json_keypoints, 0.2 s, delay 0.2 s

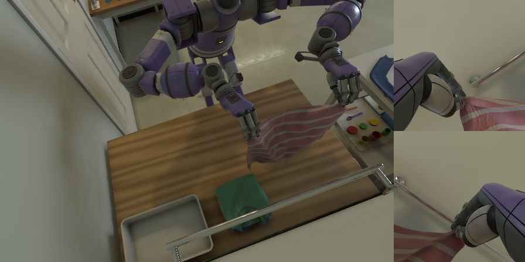R 632 -130 287, 72 10 -69, 68 10 72, 0, tips 14 51 120, 21 55 125, 4 55 125, -13 50 122. L 632 164 287, 72 -10 -69, -68 10 -72, 0, tips 14 -46 122, 18 -57 125, 3 -52 124, -13 -50 122. Base. Camera 901 -330 872, -50 6 -86, 32 94 -11
{"right": {"points": [546.4, -141.9, 370.2, 625.5, -131.3, 280.1, 639.2, -129.3, 294.5], "thumb": [14.0, 50.5, 120.0], "index": [21.4, 54.6, 125.2], "middle": [4.0, 54.7, 125.0], "ring": [-12.7, 49.6, 121.8]}, "left": {"points": [546.2, 176.8, 369.5, 625.5, 165.4, 279.6, 639.2, 163.4, 294.1], "thumb": [14.3, -45.7, 122.0], "index": [18.4, -56.9, 125.4], "middle": [3.2, -51.9, 123.7], "ring": [-12.6, -50.1, 121.9]}, "base": [0.0, 0.0, 0.000]}

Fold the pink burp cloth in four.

{"right": {"points": [544.5, -144.5, 374.7, 625.2, -133.7, 285.9, 638.6, -131.7, 300.6], "thumb": [19.2, 69.8, 108.5], "index": [19.6, 36.6, 116.8], "middle": [4.8, 45.5, 120.0], "ring": [-12.6, 50.0, 121.8]}, "left": {"points": [544.3, 173.8, 373.4, 625.2, 162.5, 285.0, 638.6, 160.5, 299.8], "thumb": [19.1, -71.7, 107.8], "index": [19.3, -38.4, 117.7], "middle": [4.3, -45.2, 120.5], "ring": [-12.6, -50.0, 122.0]}, "base": [0.0, -0.2, 0.000]}
